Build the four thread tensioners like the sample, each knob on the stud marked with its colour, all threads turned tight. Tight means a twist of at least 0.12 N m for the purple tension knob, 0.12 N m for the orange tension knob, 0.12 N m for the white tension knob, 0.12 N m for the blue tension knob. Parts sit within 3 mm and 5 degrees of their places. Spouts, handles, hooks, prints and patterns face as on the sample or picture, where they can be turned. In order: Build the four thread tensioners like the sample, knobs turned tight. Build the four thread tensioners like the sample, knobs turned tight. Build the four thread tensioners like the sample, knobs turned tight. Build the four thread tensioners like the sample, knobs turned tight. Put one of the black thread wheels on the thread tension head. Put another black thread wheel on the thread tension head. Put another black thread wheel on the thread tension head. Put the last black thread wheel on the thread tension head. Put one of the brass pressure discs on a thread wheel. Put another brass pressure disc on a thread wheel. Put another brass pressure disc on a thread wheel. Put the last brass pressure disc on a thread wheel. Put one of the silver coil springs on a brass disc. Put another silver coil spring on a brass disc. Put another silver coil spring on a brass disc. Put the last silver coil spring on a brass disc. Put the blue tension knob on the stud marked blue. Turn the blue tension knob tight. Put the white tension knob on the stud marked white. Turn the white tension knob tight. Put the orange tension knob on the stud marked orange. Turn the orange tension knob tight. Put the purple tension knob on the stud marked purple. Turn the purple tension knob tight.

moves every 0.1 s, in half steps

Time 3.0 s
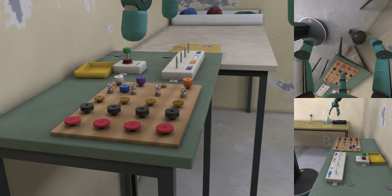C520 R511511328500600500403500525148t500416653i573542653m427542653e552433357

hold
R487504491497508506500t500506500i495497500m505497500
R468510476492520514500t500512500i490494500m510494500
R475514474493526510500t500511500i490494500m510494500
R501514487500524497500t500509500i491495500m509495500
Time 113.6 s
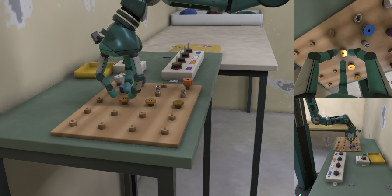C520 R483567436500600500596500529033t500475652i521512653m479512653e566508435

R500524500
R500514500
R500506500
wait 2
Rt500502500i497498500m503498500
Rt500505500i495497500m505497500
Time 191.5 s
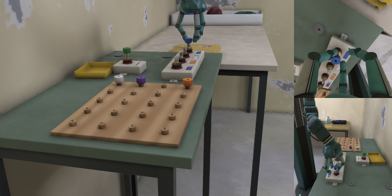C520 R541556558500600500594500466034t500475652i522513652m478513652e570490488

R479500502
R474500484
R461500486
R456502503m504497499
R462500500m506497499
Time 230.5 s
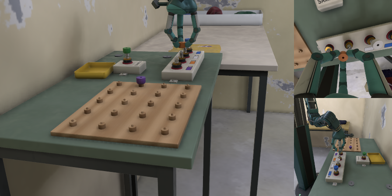C520 R526552512500600499584501554022t500481652i517510652m483510652e567504462

R501504531501472499500
R499508518501476499500
R500508506
hold
R500502500500500500500
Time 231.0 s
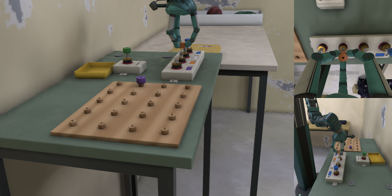C520 R526553517500600500574500568022t500481652i517510652m483510652e565501468

hold
hold
R500506500t500506498i492495497m508495497
R499512499t500508497i490494495m510494496
R499512499500504500500
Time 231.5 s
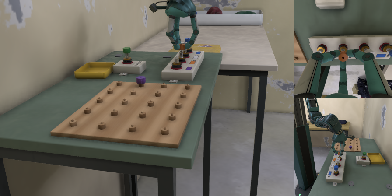C520 R526555517500600500574500568021t500482652i517510652m483510652e565501468

R500510500500514500500m510494495
R503506500500548500500i490494495m510494495
R503502500501582501500
R501500501501602501500m510494495
R501500501500606500500
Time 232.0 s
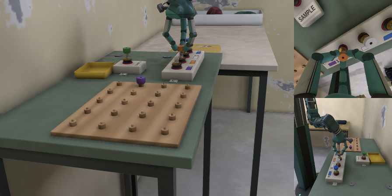C520 R526556517500600500599500513021t500482652i516509652m484509652e569504460

R500500500500606500500
R501500499501606499500
R501500499501606499500
R501500499501598501500t500506497i493496496m507495496
R500500500501558501500t500502499i497498499m503498499
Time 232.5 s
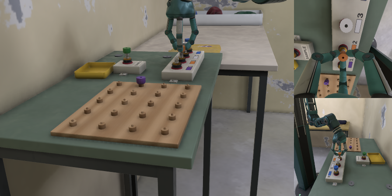C520 R526556517500600500571500430021t500481652i517510652m483510652e572508448

R500500500500510500500t500499500i501500500m499500500
R500500500501456499500t500499500m499501500
R501500499500416500500t500498500i501501500m498501500
R500500500500398500500t500498500i502501500m498501500
R500500500500394500500t500498500
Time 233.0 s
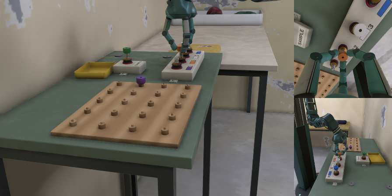C520 R526556517500600500595500470026t500478653i518511652m481511652e571507452

R500500500500394500500i501500500
R500500503500394500500t500499500
R500500503500396500500
R499498501499404501500t500503500i498499501m502499500
R499498501499442501500t500503499i498499499m503499499
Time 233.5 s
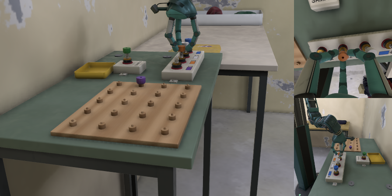C520 R526556517499600500577500564026t500479653i519511653m481511652e566502466

R500500500499490499500t500506498i494496497m507496497
R501500499500540497500t500501500i499500500m501500500
R501500499500576500500t500503499i496498499m504498499
R500500500500592500500t500506498i493496497m507496497
R500500500500596500500
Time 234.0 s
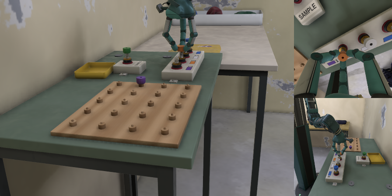C520 R526556517501600499598500518022t500480652i516509652m483510652e568504461

R500500500501596501500t500507497i492495496m508495496
R500500500501588501500t500505498i494496497m506496497
R500498500501556501500t500502499i498499499m502499499
Rt500499500i501500500m499500500
Rt500498500i501501500m499501500
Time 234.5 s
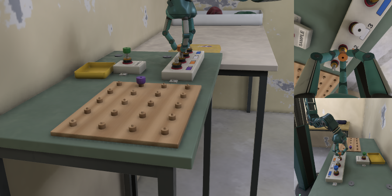C520 R526556517499600500594501467024t500480652i517510652m482510652e571507452

Rt500498500i502501500m498501500
Rt500497500i502501500m498501500
Rt500497500i502501500m498501500
Ri502501500m498501500
R497500500i502501500
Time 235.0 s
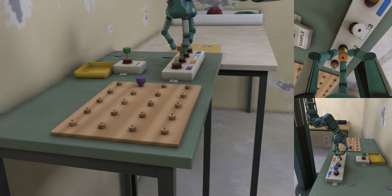C520 R526556517499600500595501468030t500476652i520511652m479512652e571507452

R478500507t500499500m499501500
R461500510i502501501
R466500499
R487500485
R512500481
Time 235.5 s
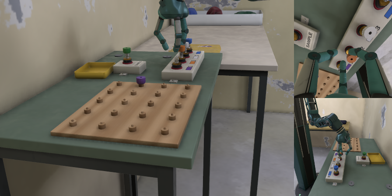C520 R520556517500600501595501468035t500475652i524514653m479512652e569506453

R530500482
R530502470499502499500i497498499
R517500461i495497498
R524502474i493496498
R535502494i492495497
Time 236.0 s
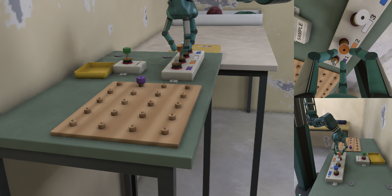C520 R528556511500600501594500467033t500475652i522513652m479512652e573508447

R522500520i496498499
R506500535i501500500
R513500542i502501501
R527502536
R521502527t500507498
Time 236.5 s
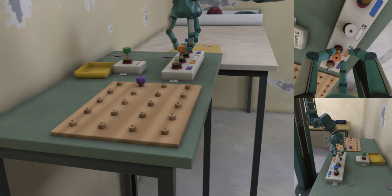C520 R531556519500600500594500467036t500471653i521512652m479512652e573507451

R502500518t500508498
R492500509
Rt500500501
R497500500t500498501
hold
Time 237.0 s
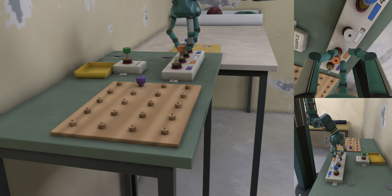C520 R531556521500600500594500467033t500476653i522512652m479512652e572507454

R500500503
R495502509
R486502512
R477500498
R470500483
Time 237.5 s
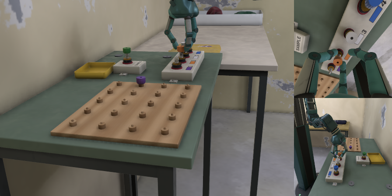C520 R529556521501600500594499467036t500475653i522512652m475515653e571506455

R458500489
R458500505
R464500494m506497499
R479500473m507496498
R507500469
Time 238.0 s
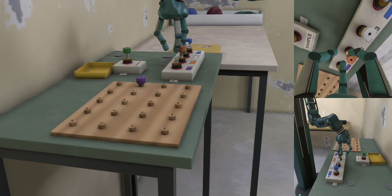C520 R520556518500600500594500467033t500475653i522512653m478513653e569506454

R529498478m501500500
R528502469497500500500
R517500461m499501501
R523500472i494496498
R534502496i492496498
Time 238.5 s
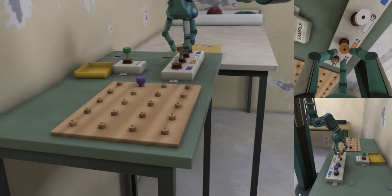C520 R528556511500600500595500467034t500475653i523513653m478512653e573508447

R524502522i496498499
R506500535i500500499
R513500542i501501500
R526502537t500504498
R513502536t500507498
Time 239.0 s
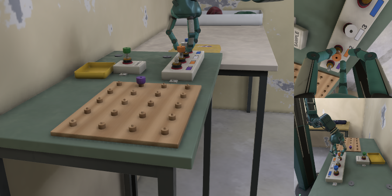C520 R531556518500600500595500468036t500470654i521512652m478512653e572507452

R487500532t500507498
R471498508t500503499
R465500484t500499500
R458500489m502499499
R456500506
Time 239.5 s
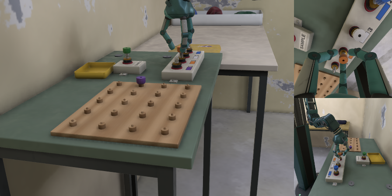C520 R524556519500600499595500468037t500475652i521512652m473515654e570506455

R464500494m506497497
R479500473m507496497
R507500469m504498499
R529498478m500500501
R530500468
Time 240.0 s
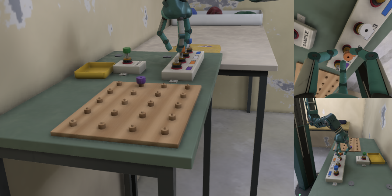C520 R524556515500600500595500467036t500475652i526515654m479512652e570507452

R515500460
R513502471i494496498
R516502488i492495498
R513500498i492496498
R506500503i499499500
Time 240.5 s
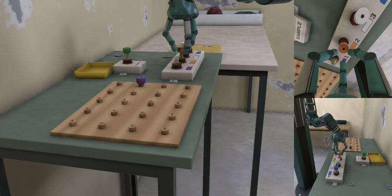C520 R527556511500600500594500467032t500475652i520511652m478512653e573508447

Ri501501500
hold
R500500503
R495502523
R492504539500492500500
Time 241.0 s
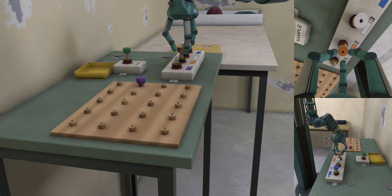C520 R527556514500600500595500468033t500475652i521512652m478512653e573508448

R493504531500454500500
R498502514500414500500
R500500503500392500500
R500498500500396500500
R499498499500434503500
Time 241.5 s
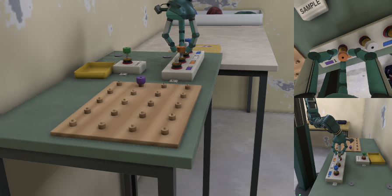C520 R526557517500600500590500543033t500475652i522512652m478512653e568504462

R497500500499476501500
R500500500500496500500
Rt500502500i498499500m503498500
Rt500504500i496498500m505497500
Rt500504500
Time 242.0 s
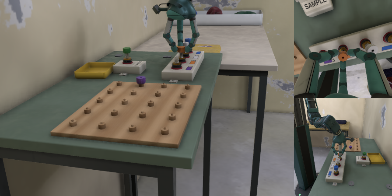C520 R526557517500600500588500547027t500478652i519511652m481511653e567503464

Rt500504500i496498500m505497500
Rt500504500i496498500
Rt500501500i499499500m503498499
Rt500503498i495497497m507496496
Rt500506497i491495495m511494494
R500502500500502500500
R500500500500512500500
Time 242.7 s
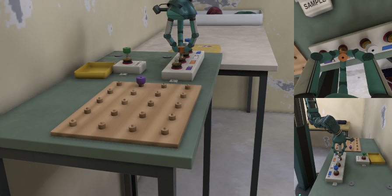C520 R526557517500600500589500545021t500481652i517510652m484509652e567503464

R500500500500528500500m509495495
R500500500500548500500
R500500500500562500500t500507497i491495496m510494495
R500500500500570500500t500508496i490494495m512493494
R500500500500572500500t500509496i488493494m513492493
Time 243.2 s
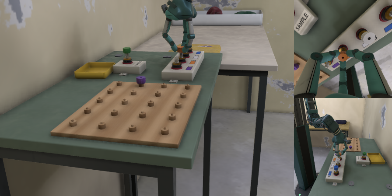C520 R526557517500600500600500497021t500481652i516509652m484509652e570506457

R500500500500572500500
R500498500500572500500
R500500500501574499500
R499500501501572499500
R497498500501562501500
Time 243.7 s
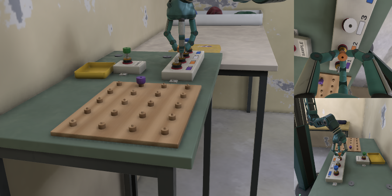C520 R526557516500600500579500439021t500480652i516509652m485509652e572508449

R497498503501548501500
R500500503500528500500m511493494
hold
hold
Rt500507497i491494495m508495496
Rt500502499i497498499m503498499
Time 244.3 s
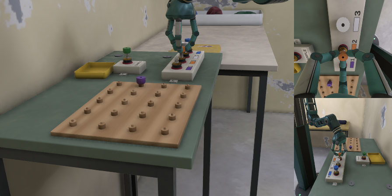C520 R526557516500600500569500428021t500481652i517510652m485509652e572508447

Rt500499500i501500500m499500500
Rt500499500i501501500
Rt500499500i502501500m499501500
Rt500498500i503501500m499501500
Rm499501499
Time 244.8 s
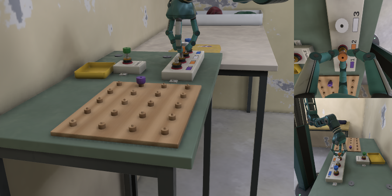C520 R527557517500600500568500427027t500478652i519511652m482511653e572508447

hold
hold
hold
R500498500
R500486500
R500472497m498501500
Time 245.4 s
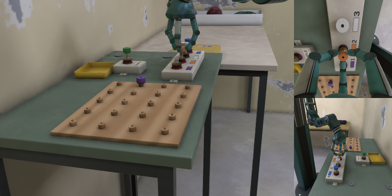C520 R526556517500600500568500427028t500477652i520512652m481511652e571508448

R494464489500492500500i501500500
R485468478500484500500t500499500
R471480460500478500500
R462494444499474499500m499501500
R453500430499474499500t500499500i501500500
